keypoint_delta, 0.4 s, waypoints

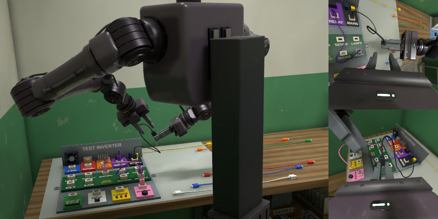R -47 432 1372, -87 50 4, 5 0 100, 11. L -85 378 1323, 46 76 45, 87 -50 -4, 34. Base. Camera 1442, -1 23 97, 100 5 0

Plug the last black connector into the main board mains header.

R502502502500500511500500489 L518526538500500500500500500 B500500500
